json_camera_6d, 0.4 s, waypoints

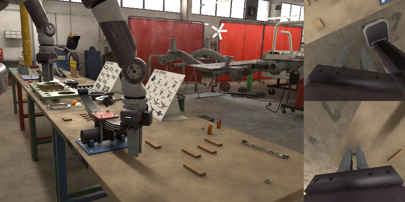R -47 137 741, -1 98 21, 28 -20 94, 16. L -486 -105 1245, -3 98 20, -3 20 -98, 32. Base. Camera 425, 2 -98 -20
{"right": {"position": [-0.047, 0.137, 0.741], "rotation": [-0.961, -0.067, 0.268, 0.276, -0.195, 0.941], "gripper": 0.016}, "left": {"position": [-0.486, -0.105, 1.245], "rotation": [0.999, 0.036, -0.024, -0.031, 0.199, -0.979], "gripper": 0.032}, "base": [0.000, 0.000, 0.000]}

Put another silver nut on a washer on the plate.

{"right": {"position": [-0.078, 0.080, 0.793], "rotation": [-0.911, 0.068, -0.406, -0.411, -0.194, 0.891], "gripper": 0.000}, "left": {"position": [-0.486, -0.105, 1.245], "rotation": [0.999, 0.036, -0.024, -0.031, 0.200, -0.979], "gripper": 0.032}, "base": [0.000, 0.000, 0.000]}
